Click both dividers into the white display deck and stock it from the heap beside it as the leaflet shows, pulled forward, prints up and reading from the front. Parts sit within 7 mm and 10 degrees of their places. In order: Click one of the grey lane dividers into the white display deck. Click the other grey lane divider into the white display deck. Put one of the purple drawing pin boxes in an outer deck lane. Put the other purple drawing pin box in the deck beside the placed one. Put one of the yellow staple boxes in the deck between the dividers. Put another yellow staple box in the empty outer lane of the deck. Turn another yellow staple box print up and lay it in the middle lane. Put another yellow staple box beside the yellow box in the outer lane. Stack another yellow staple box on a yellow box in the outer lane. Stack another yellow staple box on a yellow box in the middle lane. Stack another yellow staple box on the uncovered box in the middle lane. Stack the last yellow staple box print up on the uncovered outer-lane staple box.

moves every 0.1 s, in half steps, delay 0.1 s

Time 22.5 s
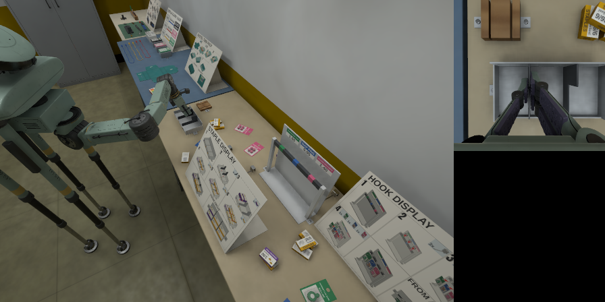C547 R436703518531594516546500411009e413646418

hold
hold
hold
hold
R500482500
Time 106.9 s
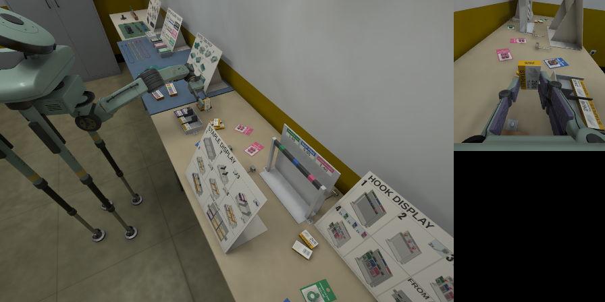C547 R464686522547548426422483440035e408631486

R480490490488468560500
R480498490488464560500
R482498491490462556500
R482498491491460555500
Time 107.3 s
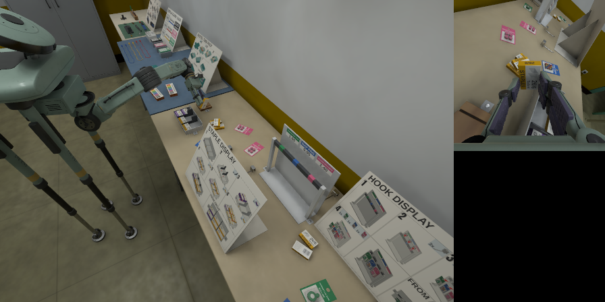C547 R460685520542560433455450426035e407626478

R480498490492458555500
R480498490493456553500
R480498490492456551500
R480500490493454549500
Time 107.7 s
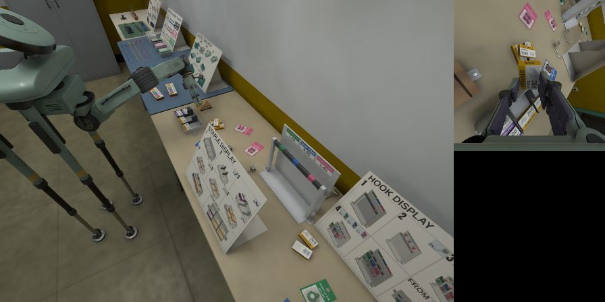C547 R456685518537572441503436423035e407622469

R482500491491452548500
R482502491492452546500
R480504490490450546500
R480506490490450546500
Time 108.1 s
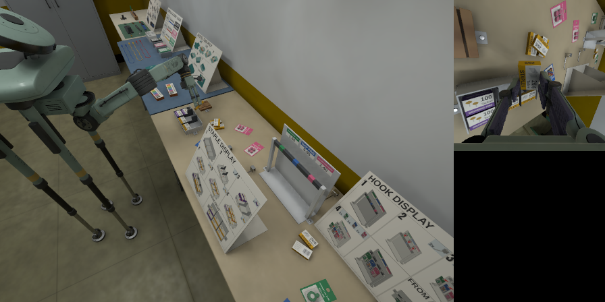C547 R452685516531580448550440438035e407622462

R480506490490448546500
R480508490491448544500
R481508488490448541500
R480508490489446543500
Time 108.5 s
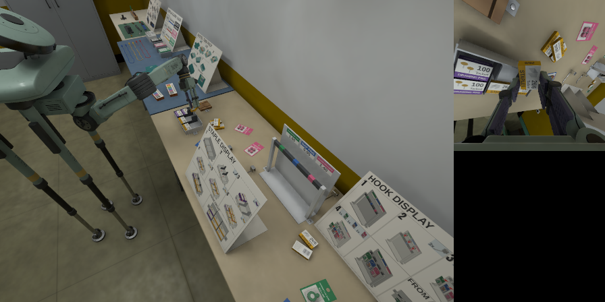C547 R448686514524585452586458469035e408623457

R480510490490446541500
R480510490491444542500
R481508488494446541500
R481508488496446542500
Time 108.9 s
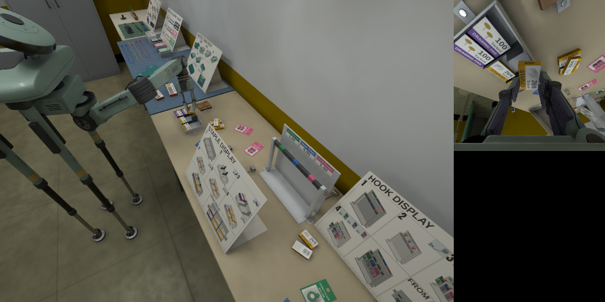C547 R443688511517588455599486509035e409626452

R482510491497446540500
R484510491497450533500
R487506495498462525500
R493502497498480514500
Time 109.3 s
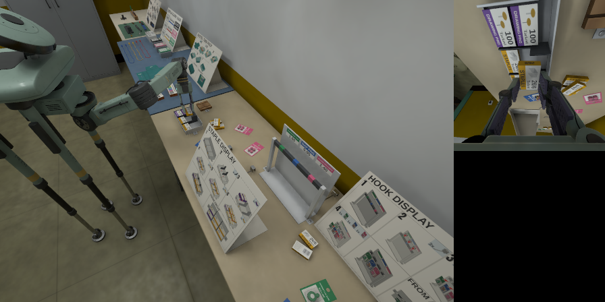C547 R440690509510590457590510543035e410629449

R496500498500492506500
hold
hold
R502518501
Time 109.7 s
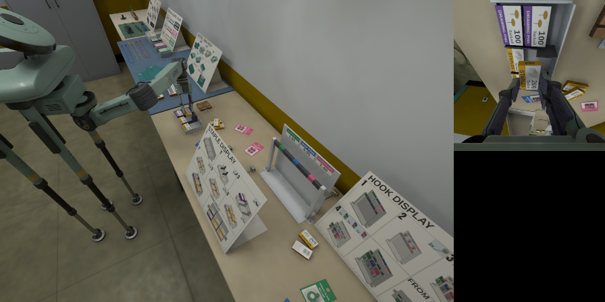C547 R440690509509590458588513546035e410630448

R501536503
R499544502498500499500
R500544500
R500536500501500498500
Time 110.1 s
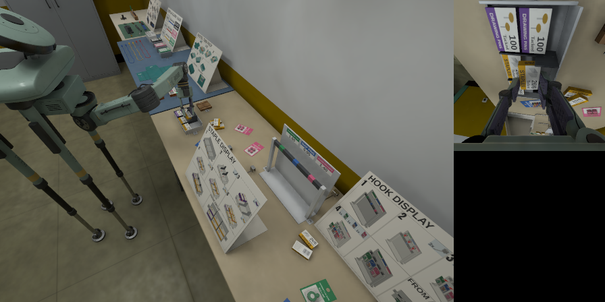C547 R440699509510590457588513546035e411633449

R500528500
R500516500
R500504500500500500510
R500500500500500500505
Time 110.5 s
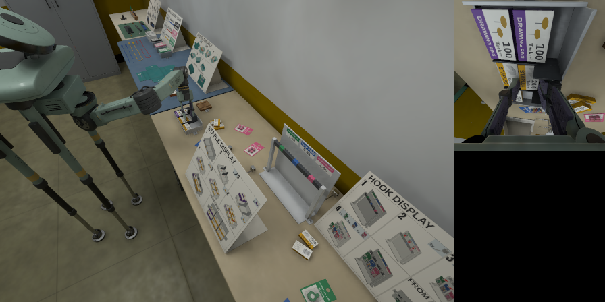C547 R440702509510590457588512546035e412635449

hold
hold
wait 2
R500478500
R502454501503500499518
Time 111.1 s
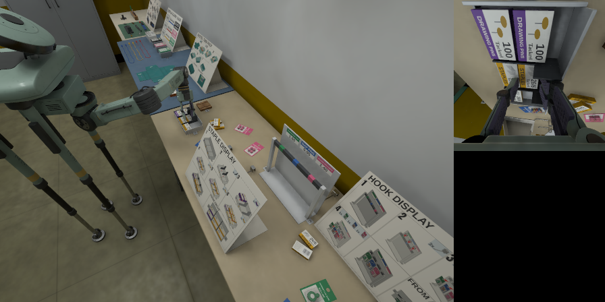C547 R440702509510590457588512546040e412634449

R514430497508504497500
R532422491516508493500
R565442483533518488500
R597470475548528483500
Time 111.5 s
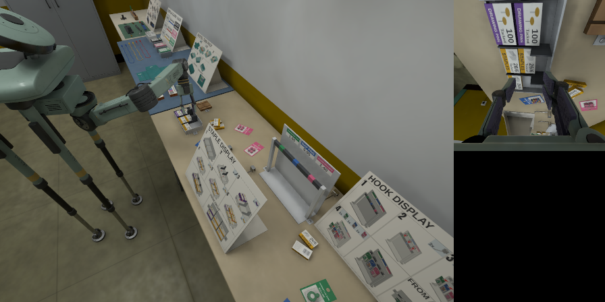C547 R443689509511592462589507544055e409630446

R615492467548536487500
R617504468540536497500
R614510469532538507500
R599516474520534515500
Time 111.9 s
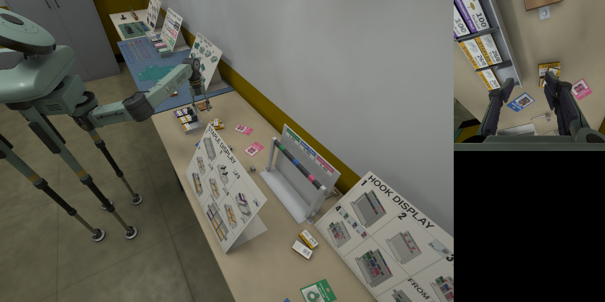C547 R465685503512599491597490521058e408635434

R576516479511526515500
R553512487506518511500
R527508492
R510504497500504500500
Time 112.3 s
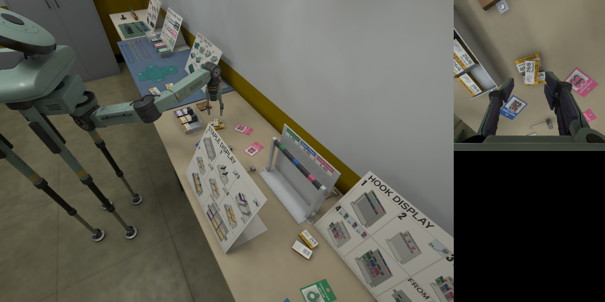C547 R483688499500600500600500500058e413642443

R502502501
hold
hold
hold
